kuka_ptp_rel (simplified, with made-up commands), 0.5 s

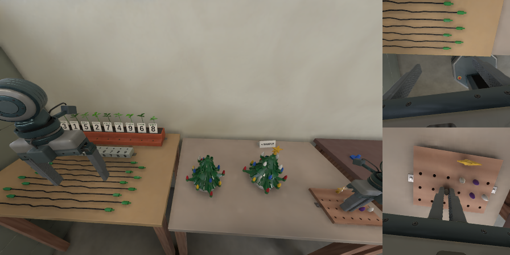R joints 107 108 -118 102 82 -80 7, 306 -708 776, 0 0 -100, -18 -98 0, 12. L joints 137 59 -123 133 112 -82 66, 416 300 1014, 0 0 -100, 0 -100 0, 128. Torso joints 630. Base. Camera 140 -12 1372, 81 -10 -58, -12 -99 0

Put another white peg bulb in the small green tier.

R: PTP_REL {A1 1.11, A2 -0.07, A3 4.73, A4 6.06, A5 0.62, A6 -6.43, A7 1.20}
R: GRIP(10.6)
L: PTP_REL {A1 0.01, A2 0.02, A3 0.00, A4 -0.04, A5 0.02, A6 -0.03, A7 -0.05}
